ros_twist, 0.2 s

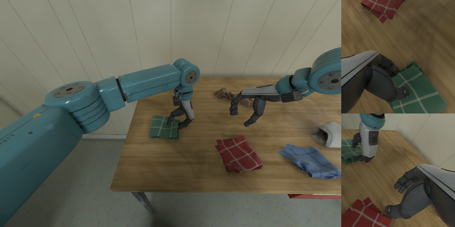R 498 -240 923, -14 14 -98, 94 34 -9, 44, tips 15 17 124, 21 76 126, 5 76 125. L 539 -12 837, -3 60 -80, -3 80 60, 25, tips 15 -27 125, 21 -67 125, 4 -67 126. Base. Head 0 45. Camera 210 0 1228, 71 0 -71, 0 -100 0

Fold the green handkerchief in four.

right_twist: {linear: {x: 0.000, y: 0.000, z: 0.000}, angular: {x: 0.00, y: 0.00, z: 0.00}}
right_gripper: {position: 0.044}
right_thumb: {thumb_x: 0.000, thumb_y: 0.000, thumb_z: 0.000}
right_index: {index_x: 0.000, index_y: 0.000, index_z: 0.000}
right_middle: {middle_x: 0.000, middle_y: 0.000, middle_z: 0.000}
left_twist: {linear: {x: 0.000, y: 0.000, z: 0.003}, angular: {x: -0.04, y: 0.00, z: 0.00}}
left_gripper: {position: 0.033}
left_thumb: {thumb_x: -0.002, thumb_y: 0.017, thumb_z: 0.000}
left_index: {index_x: 0.000, index_y: -0.014, index_z: 0.000}
left_middle: {middle_x: 0.000, middle_y: -0.016, middle_z: 0.001}
cmd_vel: {linear: {x: 0.000, y: 0.000}, angular: {z: 0.00}}
head: {pan: 0.00, tilt: 0.00}
